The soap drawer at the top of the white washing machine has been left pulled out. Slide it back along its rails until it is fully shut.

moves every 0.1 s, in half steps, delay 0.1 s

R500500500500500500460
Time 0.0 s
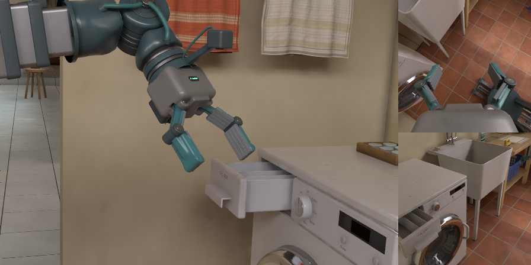C510 R508539417552573456437498422096e457501431

R497504517503496505460
R494512541507488510460
R486522575513480515460
R482530607521476520460
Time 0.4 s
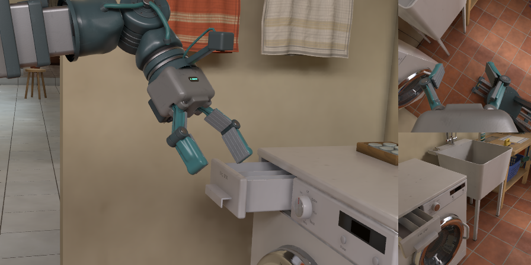C510 R508540421551576459440498420081e457501432

R478536630526474521460
R476540641529474521460
R476542645531472520460
R475542646534472521469
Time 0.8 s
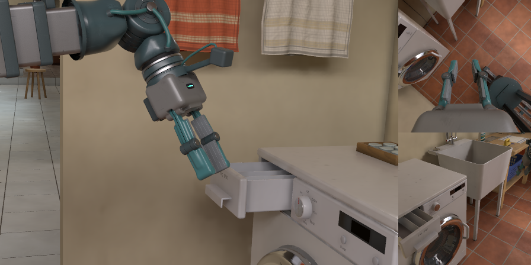C510 R504546441547585477452503412024e457501439

R476540645534472521500
R476540648536472521500
R477540647535472519500
R479542648531472517500
